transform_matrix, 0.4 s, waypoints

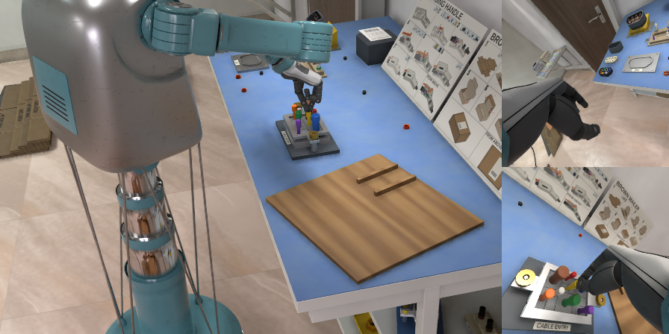R 461 -173 99, 0 0 -100, 66 -75 0, 0, tips 14 41 124, 17 51 126, 6 45 66. L 378 498 248, 0 0 -100, -87 -50 0, 26, tips 15 -18 124, 15 -75 125, 7 -43 74. Base. Camera -668 -1409 949, 51 69 -52, 77 -63 -8
right matrix: 0.755 0.656 0.001 0.461 0.656 -0.755 -0.004 -0.173 -0.002 0.003 -1.000 0.099; gripper: 0.000; thumb: 0.014 0.041 0.124; index: 0.017 0.051 0.126; middle: 0.006 0.045 0.066
left matrix: 0.498 -0.867 0.001 0.378 -0.867 -0.498 -0.001 0.498 0.001 -0.001 -1.000 0.248; gripper: 0.026; thumb: 0.015 -0.018 0.124; index: 0.015 -0.075 0.125; middle: 0.007 -0.043 0.074
base: 0.000 0.000 0.000

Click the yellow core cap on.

right matrix: 0.761 0.648 -0.004 0.459 0.648 -0.761 0.000 -0.174 -0.004 -0.003 -1.000 0.084; thumb: 0.016 0.048 0.122; index: 0.018 0.045 0.124; middle: 0.006 0.044 0.067
left matrix: 0.498 -0.867 0.001 0.378 -0.867 -0.498 0.000 0.498 0.000 -0.001 -1.000 0.248
